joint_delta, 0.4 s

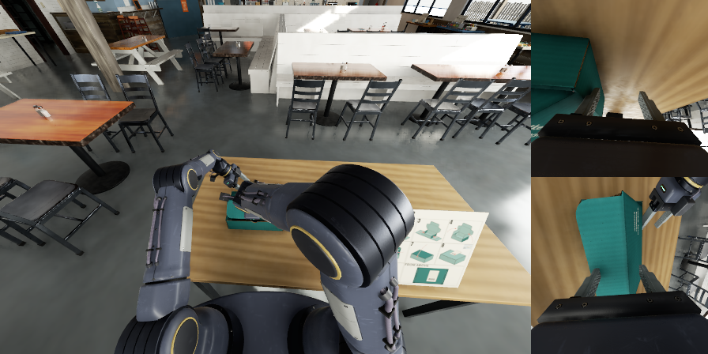R joints -69 44 -34 108 -28 27 -23, 451 41 177, 50 -2 -87, 87 -4 50, 70. L joints 1 70 -12 47 33 70 69, 648 101 62, -3 -64 -77, 100 -4 0, 70. Torso joints 508. Base. Head 0 46. Camera 53 1 743, 69 0 -72, 0 -100 0

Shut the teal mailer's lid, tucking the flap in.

R520549497498494447515483 L500500500500500500500501 B500500500 E500500
